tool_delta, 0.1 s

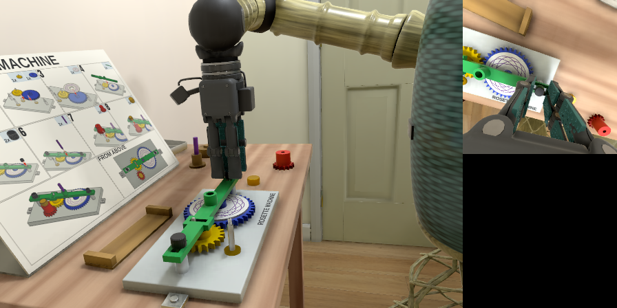R -20 196 588, 0 100 0, 25 0 97, 26. Camera 268, -2 29 96, 100 8 0

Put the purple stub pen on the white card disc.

R501502489500500500500
